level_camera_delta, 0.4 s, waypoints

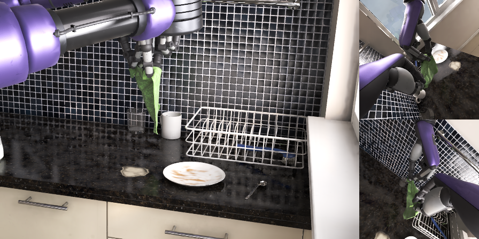R -89 297 1661, -1 100 1, 18 -1 98, 0, tips 26 67 218, 43 89 220, 12 94 220, -18 75 98, -39 74 89. L -159 297 1803, 0 100 -1, -90 0 43, 0, tips 26 -76 217, 42 -89 219, 11 -99 220, -18 -75 98, -39 -73 89. Camera 614, 1 27 96, 100 -4 0

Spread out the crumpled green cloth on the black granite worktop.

R502502498500501499500t503525491i496488495m499489495r499500500l501500500 L499502501501488503501t503480492i497510496m499513494r499499500l501501501
